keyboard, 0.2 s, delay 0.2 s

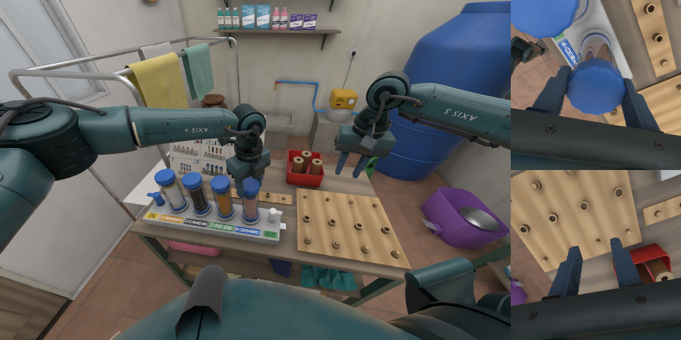R 252 314 344, -1 100 -1, -96 -1 28, 34. L -16 374 338, 0 100 0, 77 0 64, 57. Base. Head -13 42. Camera 559, 0 67 74, 100 0 0

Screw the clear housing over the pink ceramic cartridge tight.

L> e23 x10
